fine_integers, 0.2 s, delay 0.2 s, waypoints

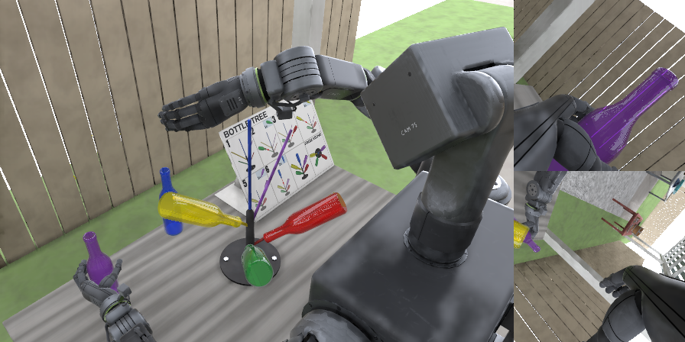R 504 0 542, 97 11 -22, -16 95 -25, 81, tips 13 -11 103, 18 89 104, 3 90 105, -10 90 102, -24 88 86. L 693 164 115, 74 -67 0, -67 -75 0, 70, tips 13 2 104, 18 -80 105, 3 -81 105, -10 -81 102, -24 -82 89. Base. Camera -21 377 876, 55 -58 -60, -72 -69 1
50353,35,54247,-3284,17651,-1047,8060,1277,-1088,10299,1775,8911,10422,307,8993,10540,-1018,9016,10239,-2356,8797,8565,69332,16355,11518,17931,-6873,17993,6985,1293,180,10430,1757,-7998,10529,344,-8132,10518,-1042,-8139,10212,-2359,-8222,8883,0,0,0

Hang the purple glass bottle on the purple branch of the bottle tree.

50277,109,54318,-3410,17686,-1079,8060,1295,-1037,10272,1734,8921,10422,310,9008,10538,-1015,9034,10196,-2355,8848,8562,70201,15552,11512,17986,-6862,17964,5441,1297,-750,10437,1754,-7200,10526,346,-7349,10518,-1039,-7354,10210,-2256,-8029,8973,77,9,-1
